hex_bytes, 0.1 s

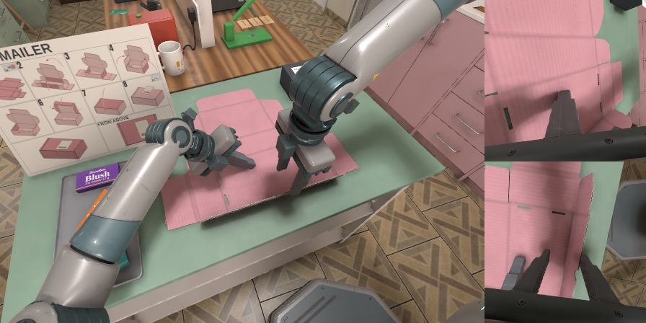R 110 472 286, -1 100 5, 35 5 -94, 58. L 23 536 371, 63 73 27, 69 -68 24, 0. Base. Camera 552, 0 82 58, 100 0 0

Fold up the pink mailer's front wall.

801781828800800800900803802803800800800FF88048007FF
